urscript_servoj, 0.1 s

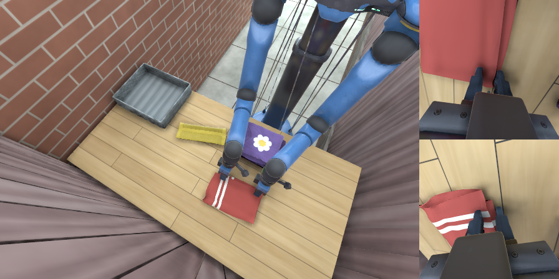R joints -14 18 86 -4 -89 104, 592 -100 19, 27 0 -96, -96 0 -27, 25. L joints -17 18 87 -5 -90 -73, 581 77 18, 27 0 -96, -96 0 -27, 24. Torso joints 658. Base. Camera 821 -20 977, -35 -23 -91, -50 87 -3
servoj([-0.2504, 0.3198, 1.5054, -0.0674, -1.5587, 1.8133]) # right
rq_move(188) # right
servoj([-0.3043, 0.3080, 1.5219, -0.0812, -1.5669, -1.2779]) # left
rq_move(190) # left
set_torso([0.658])
set_base([0.000, 0.000, 0.0000])

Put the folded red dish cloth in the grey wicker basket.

servoj([-0.2501, 0.3215, 1.5019, -0.0676, -1.5563, 1.8132]) # right
rq_move(201) # right
servoj([-0.3041, 0.3087, 1.5157, -0.0817, -1.5607, -1.2779]) # left
rq_move(203) # left
set_base([0.000, 0.000, 0.0003])
